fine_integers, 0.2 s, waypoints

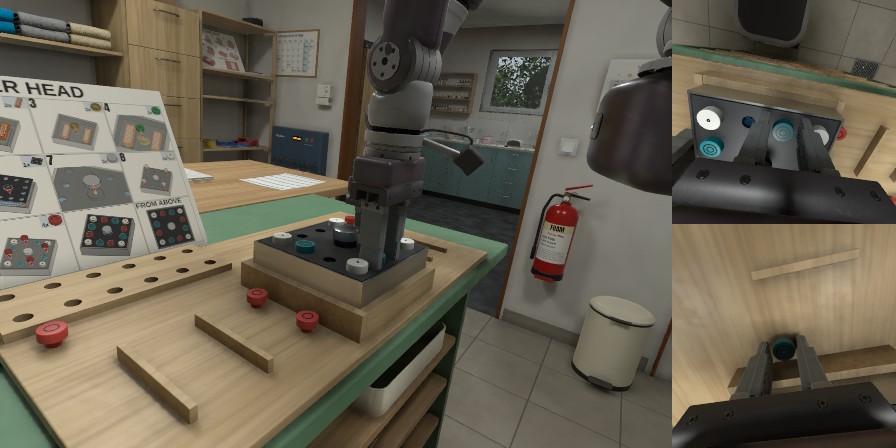R 439 -23 35, 0 0 -100, -100 0 0, 32. L 339 126 93, 0 -1 -100, -1 100 -1, 35. Base. Camera 121 534 262, 56 -78 -28, -80 -60 9
43884,-2257,3535,-22147,22215,19,3157,33898,12602,9251,-142,31409,-163,3458,0,0,0

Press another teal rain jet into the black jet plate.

43936,-2273,3474,-22071,22205,11,869,33944,12587,9244,-149,31381,-152,3002,-11,8,1
